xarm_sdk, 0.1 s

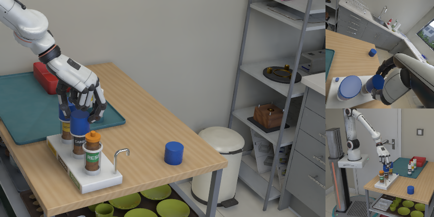R 479 -250 177, 0 -1 -100, 62 -79 0, 50, tips 22 32 176, 34 102 178, 9 103 178, -14 60 80, -31 59 73. Base. Camera -386 -1318 915, 67 58 -46, 68 -73 8
arm.set_servo_cartesian([479.3, -249.8, 176.6, 179.9, 0.4, 38.2])
arm.set_gripper_position(309)
arm.move_thumb(22.3, 31.6, 176.5)
arm.move_index(34.1, 102.1, 178.2)
arm.move_middle(9.1, 103.0, 177.9)
arm.move_ring(-14.2, 60.1, 79.9)
arm.move_little(-31.2, 59.4, 72.6)
base.move(0.0, 0.0, 0.0)

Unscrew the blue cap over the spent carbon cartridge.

arm.set_servo_cartesian([478.4, -250.9, 176.9, 179.7, 0.1, 37.7])
arm.set_gripper_position(218)
arm.move_thumb(23.0, 59.4, 169.4)
arm.move_index(32.3, 88.0, 175.1)
arm.move_middle(8.9, 89.4, 173.8)
arm.move_ring(-14.4, 60.4, 79.4)
arm.move_little(-30.7, 59.4, 72.7)
